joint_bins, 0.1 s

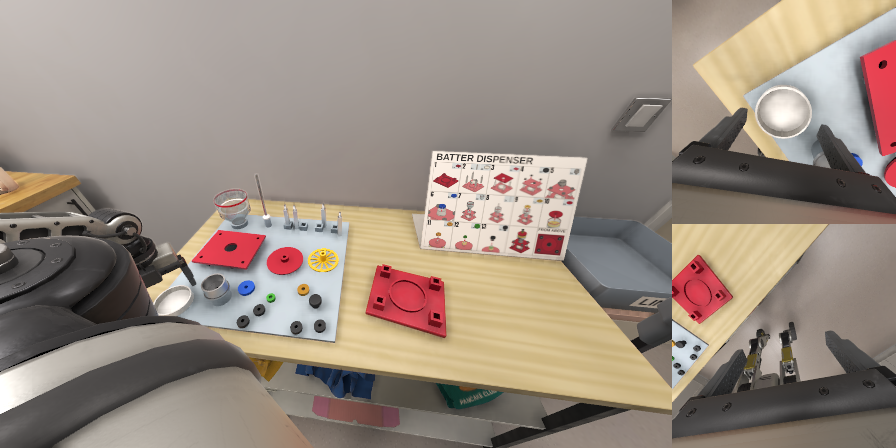R joints 116 48 -93 115 -67 97 -112, 365 -172 330, 0 0 -100, 0 -100 0, 110. L joints 80 128 -114 107 -94 57 59, 98 573 59, 0 0 -100, 99 -17 0, 98. Torso joints 468. Base. Head 39 39. Camera 107 54 532, 60 49 -63, 63 -78 0

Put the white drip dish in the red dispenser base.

128 128 128 128 128 128 128 255 128 128 128 128 128 128 128 227 128 128 128 128 128 128
